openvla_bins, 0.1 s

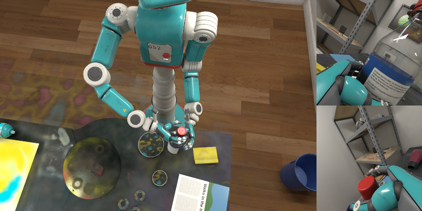R 83 86 814, 95 -18 26, 27 87 -40, 48, tips 9 2 82, 15 60 83, 4 60 83, -7 27 44, -14 26 39. L 87 148 941, -78 58 -23, -62 -69 38, 57, tips 12 9 81, 13 -58 83, 2 -58 83, -8 -57 81, -18 -55 72. Camera 1022, -3 -40 -91

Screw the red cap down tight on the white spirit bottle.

129 128 128 128 128 128 193 128 128 128 128 128 128 128 128 128 128 128 128 128 128 128 128 128 128 128 128 128 169 128 128 128 128 128 128 128 128 128 128 128 128 128 129 128
